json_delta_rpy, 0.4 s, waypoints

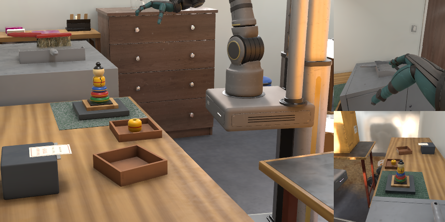R 359 -298 258, 60 53 -60, 79 -51 34, 81, tips 13 -10 103, 20 89 104, 5 90 105. Base. Camera 607 1703 449, -15 -95 -27, -99 16 0

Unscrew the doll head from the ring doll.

{"arm": {"position": {"x": 79.1, "y": 113.9, "z": -50.0}, "rotation": {"roll": -33.8, "pitch": 27.9, "yaw": 44.0}}}
